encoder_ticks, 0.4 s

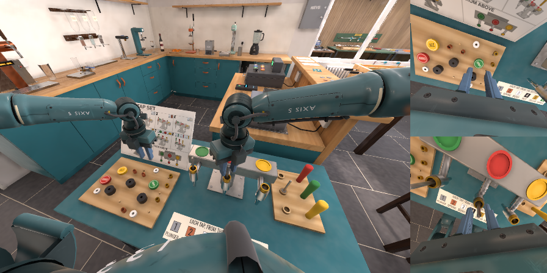R joints 110 15 -108 105 -74 73 -129, 383 -4 237, 0 -1 -100, 56 -83 1, 26. L joints 111 62 -125 107 -84 72 -140, 431 319 179, -1 -1 -100, -3 -100 1, 28. Torso joints 455. Base. Head 11 40. Camera 113 16 592, 75 15 -64, 19 -98 0
3298,2214,816,3246,1203,2882,580,26,3317,2749,626,3263,1092,2868,450,28,455,0,0,2048,2174,2504

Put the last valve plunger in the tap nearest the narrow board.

3323,2219,826,3244,1230,2895,572,29,3317,2750,626,3264,1091,2869,450,28,454,0,0,2048,2173,2504
